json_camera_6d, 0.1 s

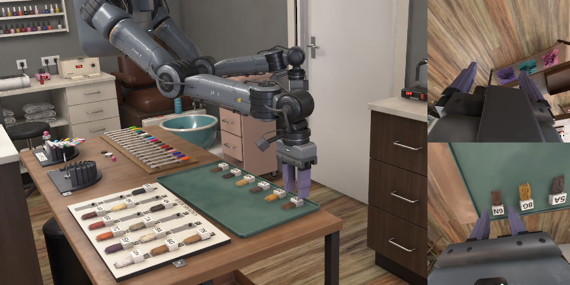R 202 115 1156, 7 95 30, -50 -22 83, 41. L 325 -128 1857, 7 95 30, -14 31 -94, 94. Base. Camera 511, -7 -95 -30
{"right": {"position": [0.202, 0.115, 1.156], "rotation": [-0.861, 0.207, -0.466, -0.505, -0.224, 0.834], "gripper": 0.041}, "left": {"position": [0.325, -0.128, 1.857], "rotation": [0.988, -0.023, -0.152, -0.138, 0.306, -0.942], "gripper": 0.094}, "base": [0.000, 0.000, 0.000]}

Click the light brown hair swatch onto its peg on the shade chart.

{"right": {"position": [0.201, 0.118, 1.156], "rotation": [-0.873, 0.201, -0.444, -0.482, -0.230, 0.846], "gripper": 0.041}, "left": {"position": [0.325, -0.128, 1.857], "rotation": [0.988, -0.023, -0.152, -0.138, 0.306, -0.942], "gripper": 0.094}, "base": [0.000, 0.000, 0.000]}
